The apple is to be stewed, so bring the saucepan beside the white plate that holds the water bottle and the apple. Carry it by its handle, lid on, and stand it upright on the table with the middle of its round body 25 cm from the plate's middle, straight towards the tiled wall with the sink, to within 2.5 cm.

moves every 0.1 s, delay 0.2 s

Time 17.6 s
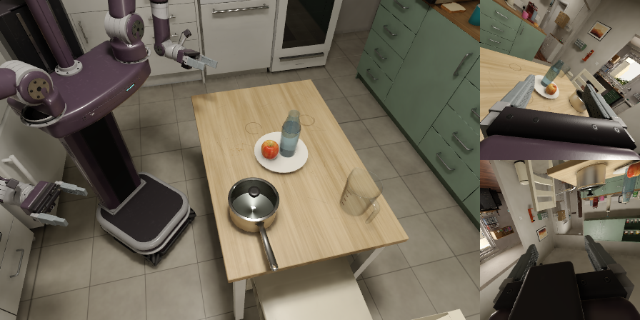C551 R383693361598507479520504598094e318623357 L472678519588506452460456420094e421607549

hold
R504497500499498501500 L502497503
R509493500497496502497 L503492507
R516488500495493504500 L506485512
R522483500493490505500 L508479517
R530480501491487506500 L510473522
R537477503488484507495 L512468527
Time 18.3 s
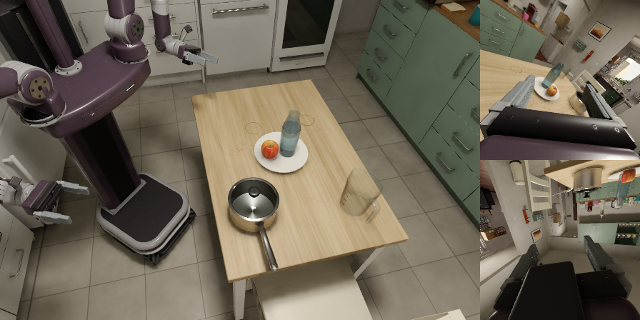C551 R388689361599510486513510599091e323618355 L474674522588507452460456420094e421604548

R543476505484482507500 L514463530
R548475505481481506497 L516460533
R551476505480482504500 L515459534
R552478505479483502500 L514461532
R554480503478484500500 L512466528
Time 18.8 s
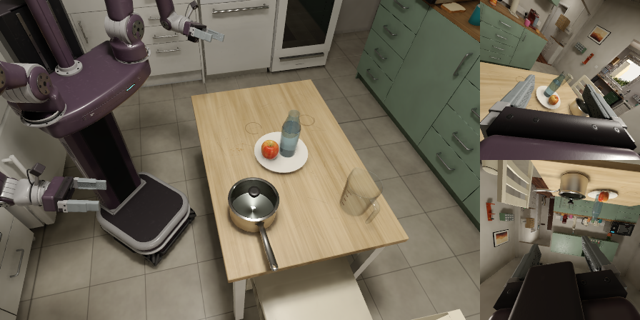C551 R410677363597522512481535591083e350598355 L480656537587507452460456420094e420589545

R557480500477485498495 L510471524
R559480497478486496500 L508477519
R560481495478488494497 L506483514500499500500
R560482494479490492500 L503489508
R560482493481492491500
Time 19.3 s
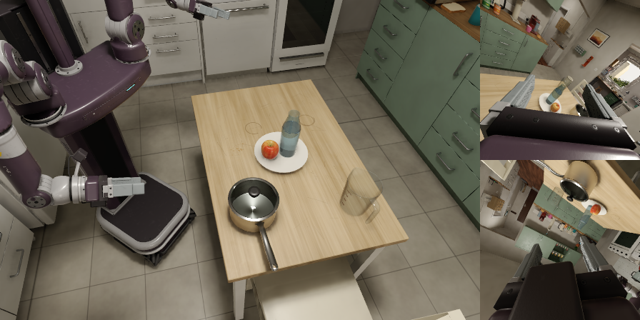C551 R443666363591528529460570559075e379585367 L486640550587507452460456420094e419580543

R560481492482494490500
R560481492483495489495
R560481492483496488500
R560481492484497487497
R558481492485498486500
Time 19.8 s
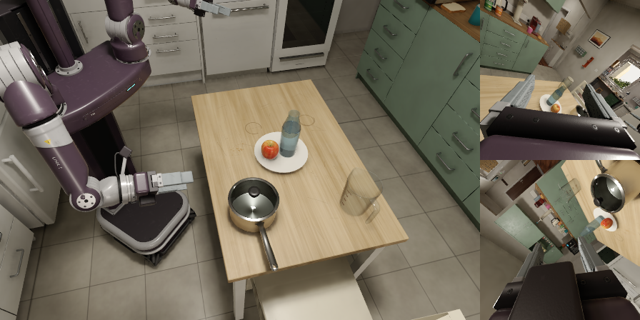C551 R473657361592523533467589530070e392587372 L486639551588507452460456420094e419580542

R555481493486498485500 L499499500
R549483494487499485500
R541485496489500486495
R531488497491501489500
R521491497493502491500
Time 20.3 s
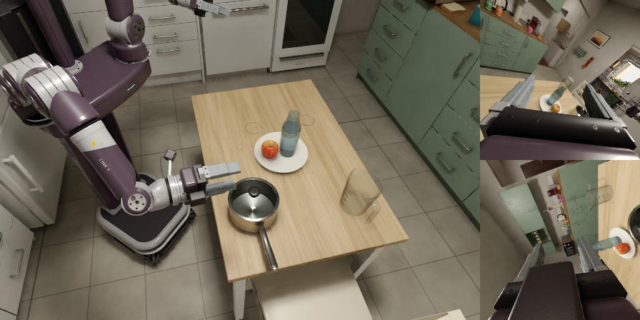C551 R502648358594508534490599505062e406599374 L487639551588507452460456420094e419580542

R512494498496502494500
hold
hold
hold
hold
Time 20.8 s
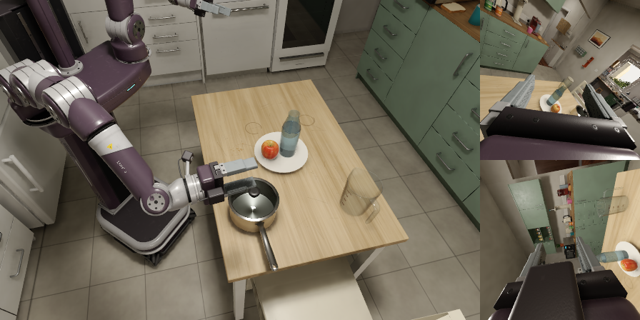C551 R510644358595500532501600497062e411607376 L486639551588507452460456420094e419580542

hold
R497499498 L498498500
L497498500
hold
hold
hold
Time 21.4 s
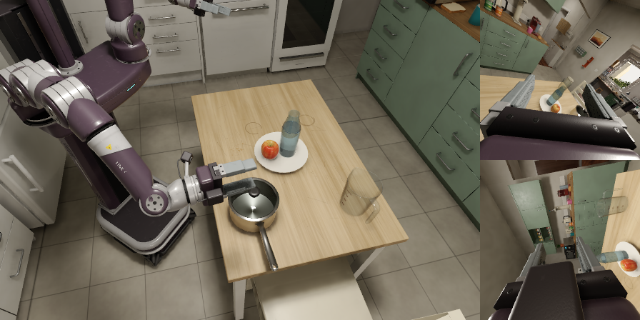C551 R510644357595500532501600497062e410607375 L486638551588507452460456420094e418580542

hold
R499501500 L499501500
R499505500e501507499 L499505500e501506500
R499509500e500511499 L499509500e500510500
R498513500e500515500 L498512499e500514499
R498515500e500517500 L498515499e500517499
R498519500e500521499 L498519500e500521500
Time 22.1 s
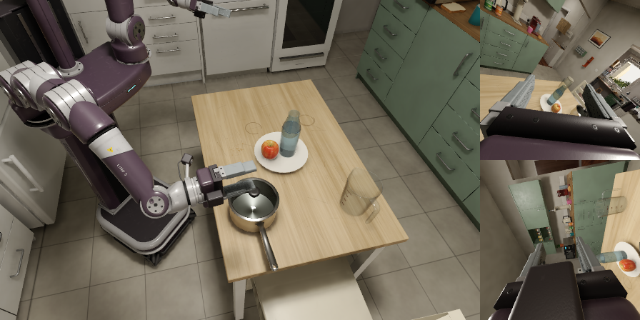C551 R510647357595500532501600497062e411609375 L486641551588507452460456420094e419582543

R499522500e501523499 L499522500e501523502
R499525500e501525499 L499525500e502524503
R499522500e501523499 L499523500e501523502
R498520500e500522499 L498521500e500522501
R498520500e500522499 L498520500e500522500
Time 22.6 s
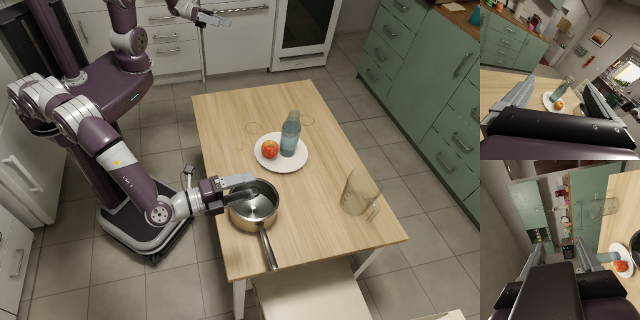C551 R510658357595500532501600497062e411620375 L486652551588507452460456420094e419593543

R498521500e500522499 L498521500e500522500
R499519500e500521499 L499519500e500520500
R499519500e500521499 L499519500e500520500
R499519500e500521499 L499519500e500521500
R498518500e500520499 L498519500e500520500
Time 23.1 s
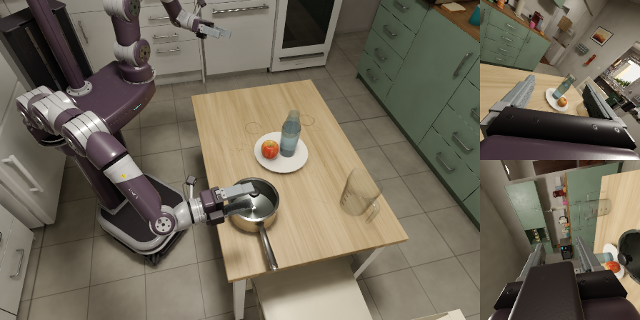C551 R510671357595500532501600497062e411634375 L486664551588507452460456420094e419606543

R498519500e500521499 L498520500e500521501
R499520500e500522499 L499520500e500522500
R499520500e501522499 L499519500e500521499
R499519500e500521499 L499519500e500520500
R498519500e500521499 L498519500e500520500
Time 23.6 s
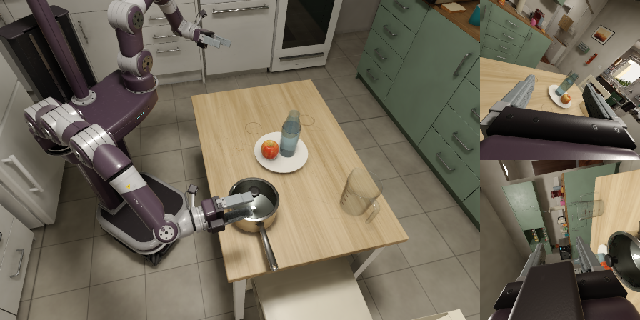C551 R510682357595500532501600497062e411644375 L486675551588507452460456420094e419617543

R499518500e500521499 L498519500e500520499
R499521500e501522499 L499520500e500521500
R499519500e500521499 L499519499e501520500
R498519500e500521499 L499520499e500521500
R498519500e500521499 L499520500e500521500
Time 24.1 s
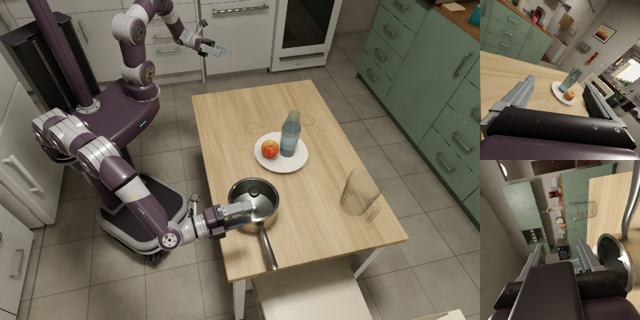C551 R510691357595500532501600497062e411653375 L486685551588507452460456420094e419626543

R499519499e500521499 L499519501e500521500
R499518500e500521499 L499518500e500519500
R499521500e500523499 L498521500e500522500
R499522500e501523499 L498522500e500523500
R499520500e501521499 L499519500e500520500
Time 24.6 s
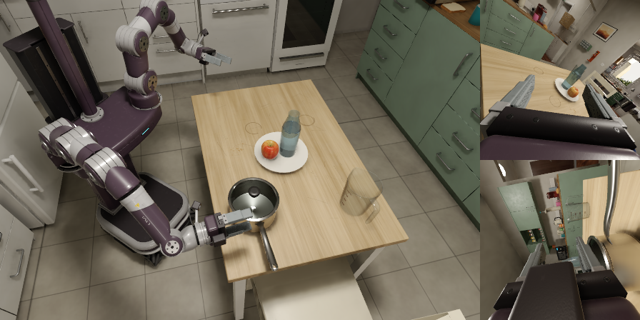C551 R510702357595500532501600497062e411664375 L486696551588507452460456420094e419637543

R498516500e500518500 L499516499e500518500
R498518500e500520500 L499518500e500519500
R499520500e500522499 L499520500e500521500
R499521500e501522499 L499520500e500522500
R499518500e500520499 L499518500e500520500
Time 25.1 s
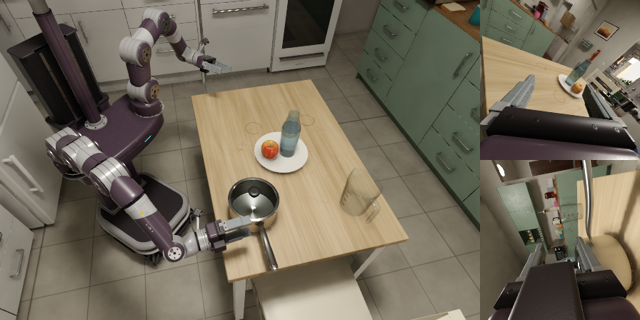C551 R510714357595500532501600497062e411677375 L486708551588507452460456420094e419650543

R499517500e500520500 L498518500e500520500
R499518500e500521500 L499519500e500521500
R499519500e500521500 L499518500e500520499
R499516500e500519500 L499516500e499518498
R499512500e500515500 L499512500e499515498
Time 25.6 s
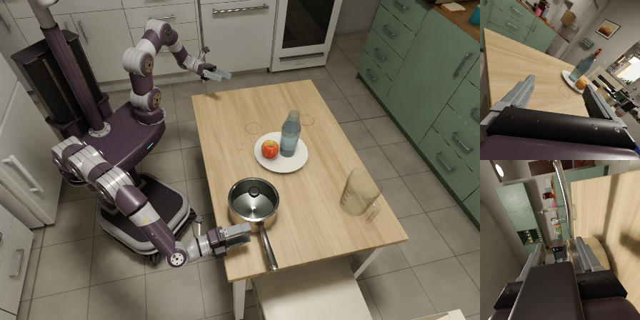C551 R510723357595500532501600497062e411685375 L486717551588507452460456420094e419658543

R498508500e500510500 L499508500e500510499
Re500505499 Le500505500
R499501500
hold
hold
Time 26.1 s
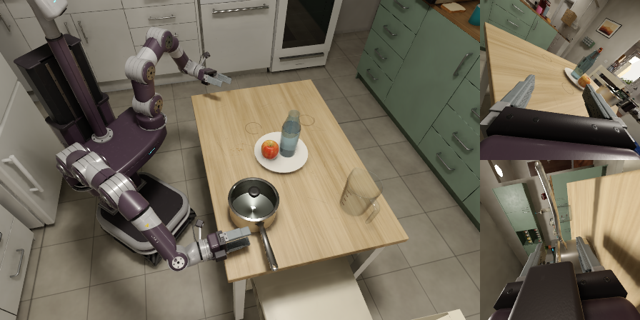C551 R510729357595500532501600497062e410692375 L486723551588507452460456420094e418665542

hold
R505499502
R513499505500499499500
R521499508
R525499509
R526499509
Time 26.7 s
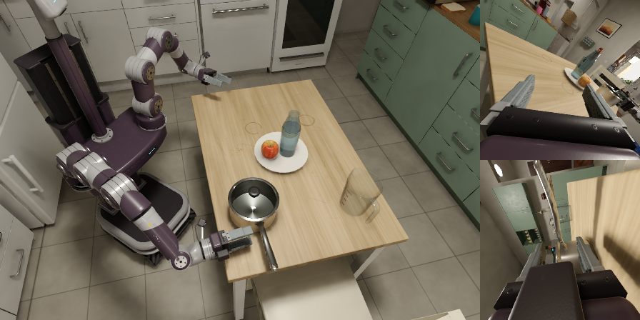C551 R513729358595500533501600497062e412694376 L486723551588507452460456420094e418665542

R525499509
R520499507
R513499504
R506498502
hold
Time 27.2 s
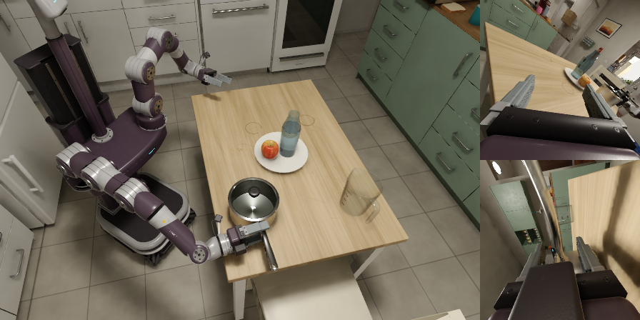C551 R526729363594500533501600497062e418705379 L486723551588507452460456420094e418665542

hold
R499499500499500500460
R499499500499500500460
R499499500500500500460
R499499499500500500471
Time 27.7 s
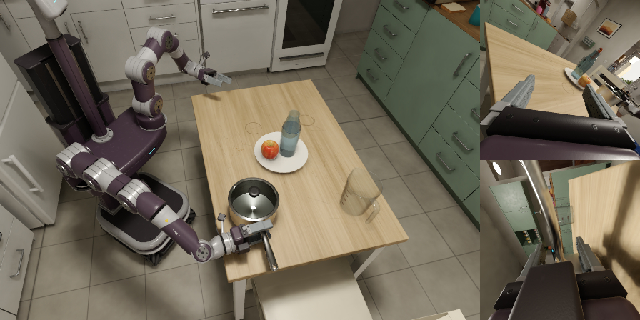C551 R528729364594500533501600496060e418706380 L486723551588507452460456420094e418665542

hold
R499499500
hold
R499495500503501500500
R499491500503501501500
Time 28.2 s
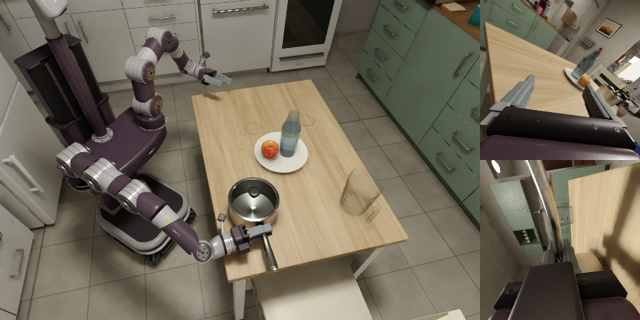C551 R528729364594500533501600494016e418707380 L486723551588507452460456420094e418665542

R499484500504500502500
R498478500 L498499500
R497475500505500502500
R498475501506500503500
R498479500506500503500
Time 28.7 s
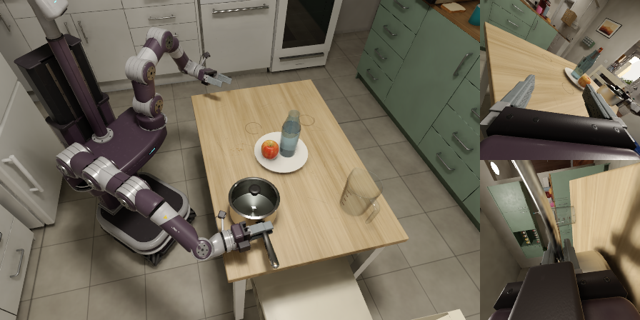C551 R528724363594502533499600496018e418703380 L486723551588507452460456420094e418665542

R498484500505501502500
R498490500
R499494501504500501500
hold
hold
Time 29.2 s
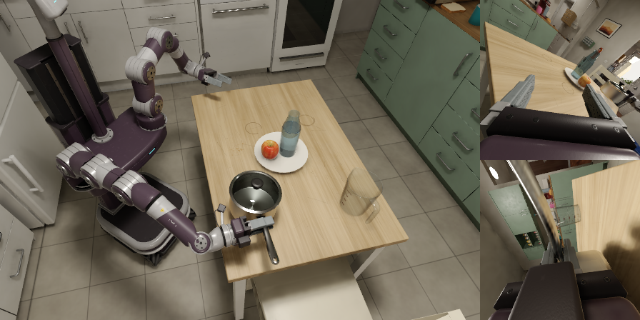C551 R528717364595504532496600500018e417696381 L486723551588507452460456420094e418665542

R497494506
R496492514504501501500
R495490521
R492490527
R488491533503498501500
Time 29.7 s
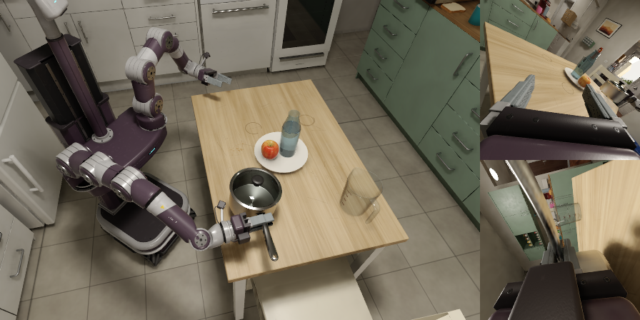C551 R527716367595504531496600501018e417693383 L486723551588507452460456420094e418665542

R485491538
R482492543503497500500
R480493548503496500500
R479495550503495501500
R478496551503495501500
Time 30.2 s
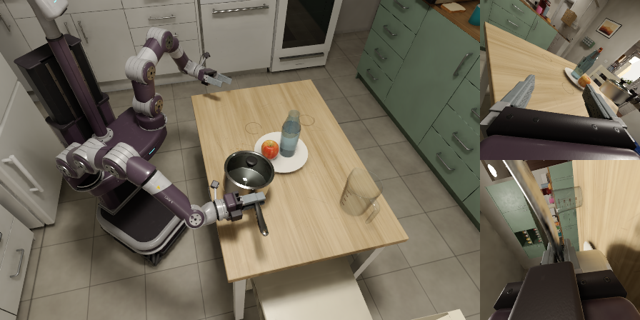C551 R521713386594504533496600501018e413676392 L486723551588507452460456420094e418665542

R478497551503495500500
R480497552
R482497552503497501500
R485497553
R488497553
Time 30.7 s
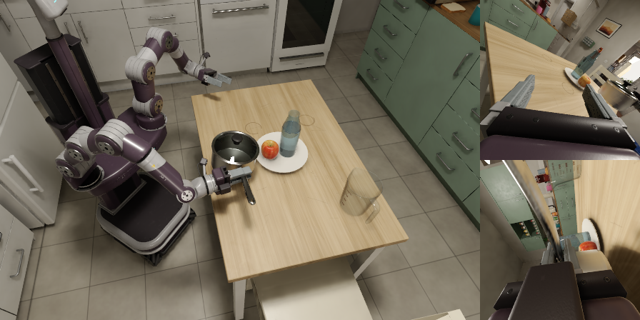C551 R510712412593504538496600500018e409665404 L486723551588507452460456420094e418665542

R492498553503500501500
R497497552503502501500
R502498551504504501500
R508497551504506501500
R512497549503508500500
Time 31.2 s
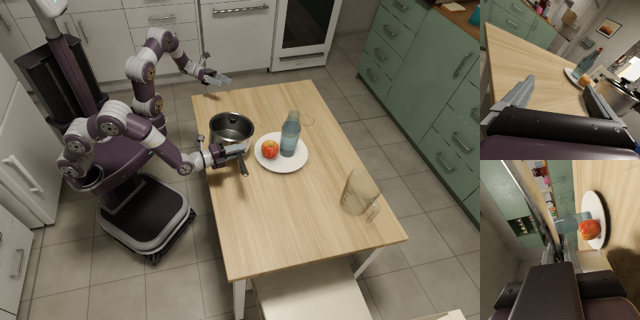C551 R507713439593504536495600500019e406659419 L486723551588507453460456420094e418665542

R516496547503510500500
R519497546503512500500
R522496546503513500500
R522497544503513500500
R522498542503513499500
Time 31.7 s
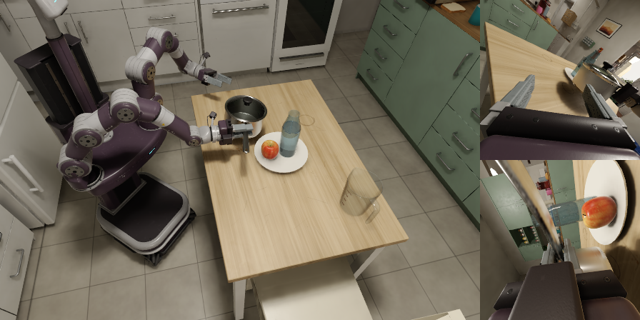C551 R516713465598505518495600501019e408663438 L486723551588507453460456420094e418665542

R522500541503513499500
R520502537503512499500
R518503532504510498500
R514506524504508498500
R510509518503506497500
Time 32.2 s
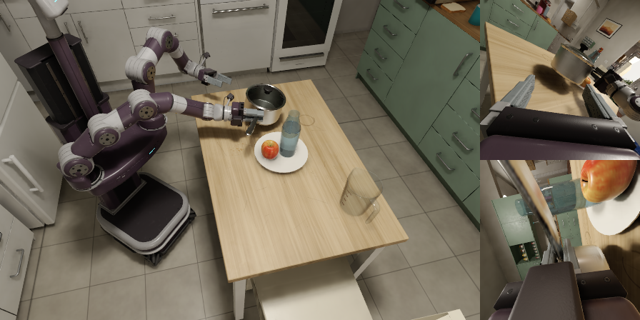C551 R528716486600506494494600502017e414679457 L486724551588507453460456420094e418664542

R505509511503503497500
R502507505
R501500501
R500498500
hold
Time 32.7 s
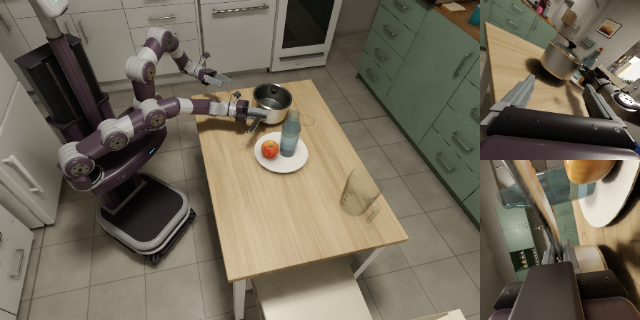C551 R532722493599506487494600503016e418697466 L486724551588507452460456420094e418664542

hold
hold
R497497500
R495498501502500498500
R494499502
R494498502
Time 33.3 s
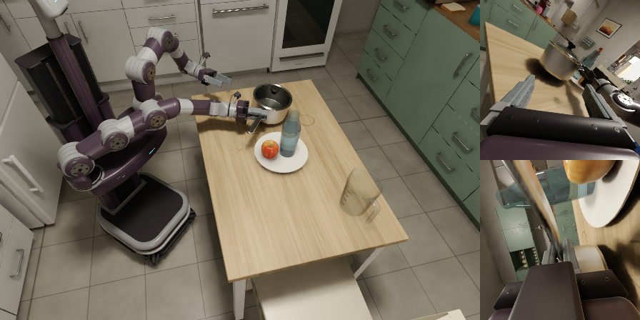C551 R531723493599506487495600503016e418697466 L486724551588507452460456420094e418664542

R494499502
R494500502502500498500
R495500502
R495500501502501497500
R495500501
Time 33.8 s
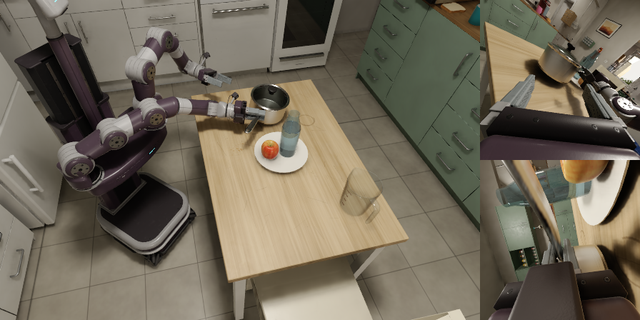C551 R529724494599505487495600502016e417696467 L486724551588507452460456420094e418664542

R495501502502500497500
R495500502
R495501501501500497500
R496501501
R497502501502500498500
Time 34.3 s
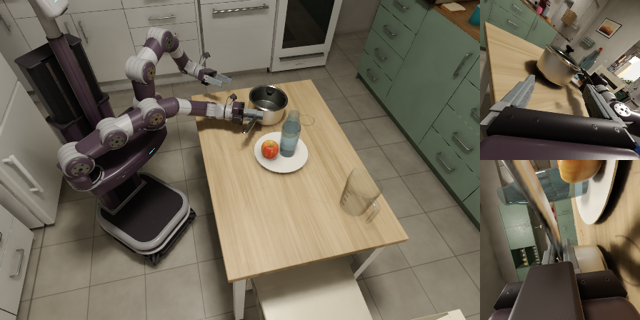C551 R527726495599503486497600501016e416697468 L486724551588507452460456420094e418664542

R497502501502500498500
R498503500501500498500
R499504499500500498500
R499505499
R499504499
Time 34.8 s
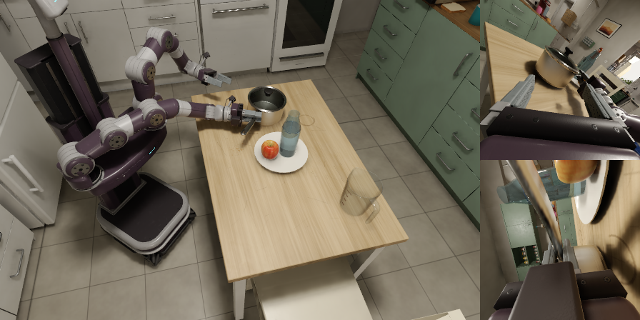C551 R526728496599500486500600499016e416699468 L486723551588507452460456420094e418664542

R499498499503500499500
R499498499502500499500
hold
hold
hold
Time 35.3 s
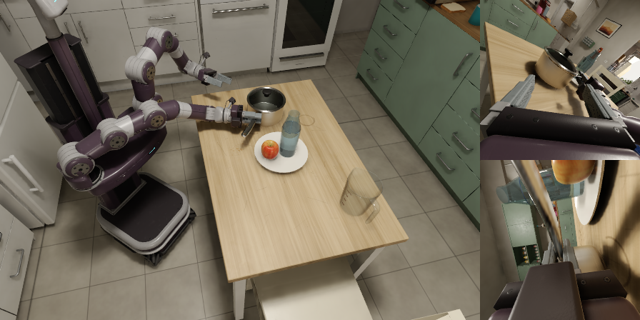C551 R526729496599499486501600498016e417700469 L486724551588507452460456420094e418665542

hold
R499498499503500499500
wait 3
R499499500499500500540
R499499499500500500540
R499501499501500500525
hold
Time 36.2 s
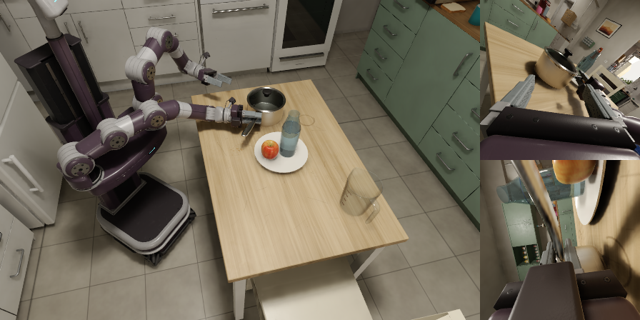C551 R526729496599498486501600497037e417700469 L486723551588507452460456420094e418664542

hold
hold
hold
R493499500499500501500
R484499502498500501508
R475498503
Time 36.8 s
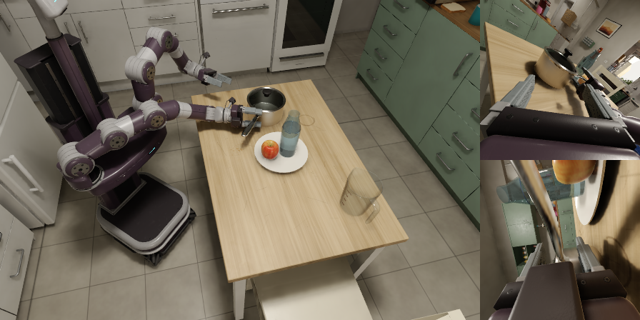C551 R526729496599499486501600498062e416700469 L486723551588507452460456420094e418665542

R468498503500500500514
R467489504
R471478503500501501508
R481469502
R492466501500501500508
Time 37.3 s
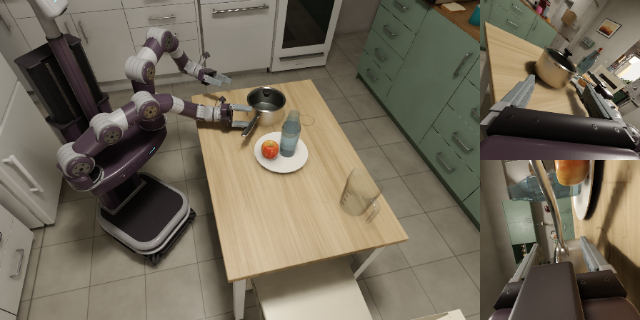C551 R513728498599499487501600496078e411689470 L486723551588507452460456420094e418665542

R498469500
R500476499
R500485499
hold
hold
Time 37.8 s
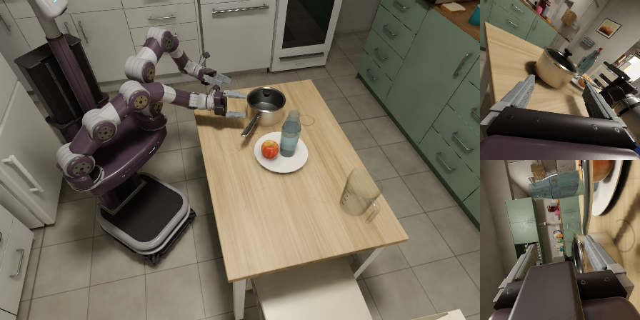C551 R509713498599500486500600496094e405678469 L486723551588507452460456420094e418665542

hold
hold
hold
hold
R500499499
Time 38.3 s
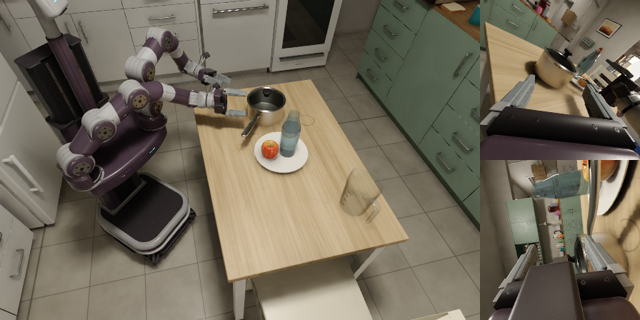C551 R509711498599499486500600496094e405677468 L486723551588507452460456420094e418665542

hold
hold
hold
hold
hold
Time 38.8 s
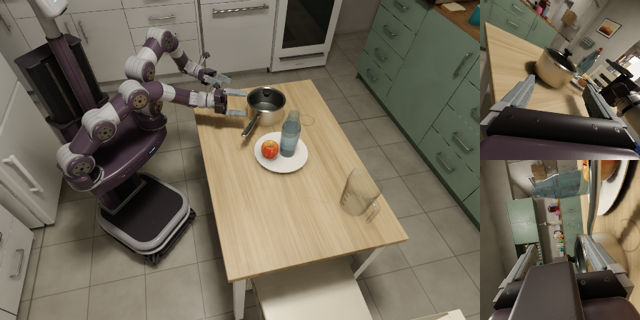C551 R509711498599499486500600496094e405677468 L486723551588507452460456420094e418665542

done
